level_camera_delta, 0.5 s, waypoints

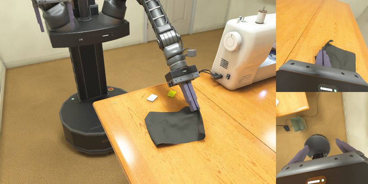R -337 289 898, 0 100 0, -91 0 -42, 110. L 194 485 600, 33 68 -66, -89 0 -45, 2. Camera 541, -1 57 82, 100 1 0

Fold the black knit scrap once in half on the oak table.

R500500500500500500500 L571506536503498502498
